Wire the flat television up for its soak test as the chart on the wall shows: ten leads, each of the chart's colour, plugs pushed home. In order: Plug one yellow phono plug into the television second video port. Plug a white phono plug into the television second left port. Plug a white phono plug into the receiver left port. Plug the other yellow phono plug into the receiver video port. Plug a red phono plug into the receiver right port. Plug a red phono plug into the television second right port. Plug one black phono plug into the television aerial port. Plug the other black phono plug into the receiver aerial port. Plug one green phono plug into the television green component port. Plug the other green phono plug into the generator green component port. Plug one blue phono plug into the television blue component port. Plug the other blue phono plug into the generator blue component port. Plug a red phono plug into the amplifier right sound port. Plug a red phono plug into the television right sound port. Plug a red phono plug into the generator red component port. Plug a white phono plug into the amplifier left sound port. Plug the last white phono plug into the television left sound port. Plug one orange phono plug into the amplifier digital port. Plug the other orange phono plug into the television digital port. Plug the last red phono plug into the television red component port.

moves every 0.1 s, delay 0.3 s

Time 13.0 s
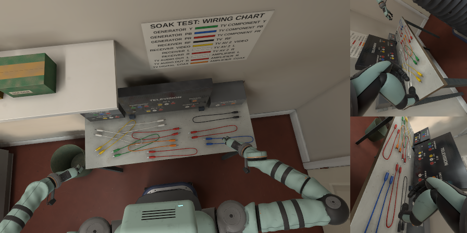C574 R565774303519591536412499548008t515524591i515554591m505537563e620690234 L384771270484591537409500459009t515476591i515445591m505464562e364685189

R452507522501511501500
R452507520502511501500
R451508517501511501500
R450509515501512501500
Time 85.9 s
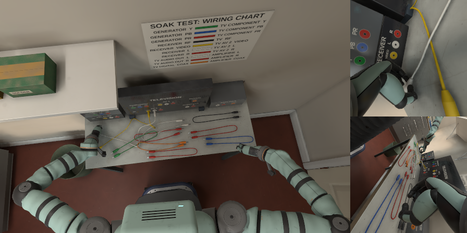C574 R581770295507591540402500518008t514525591i515554592m505537562e620687219 L393802318461591512472500404001t514471589i515451590m505464559e364720244

L500485499i500502499
L500492500m500500498
Lt500498499m500499499
Lm500499499
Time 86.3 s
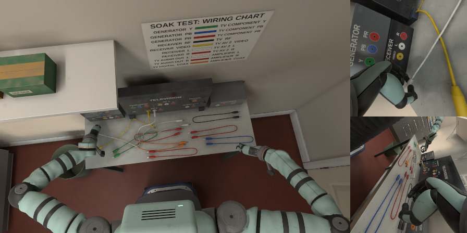C574 R581770295507591540402500518008t514525591i515554592m505537562e620687219 L393796318461591511472500404001t515471590i516451591m505464556e363716242

hold
hold
hold
L503497499500504500500
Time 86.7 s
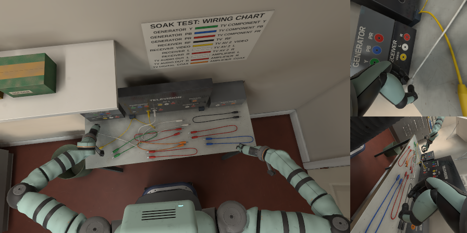C574 R581770295507591540402500518008t514525591i515554592m505537562e620687219 L393794318461591511472500404002t515471590i515451591m505463554e363715242

L507495500500508500500
L509494501500511500500t500497500i500504499
L511493501500514499500
L512493501500516499500
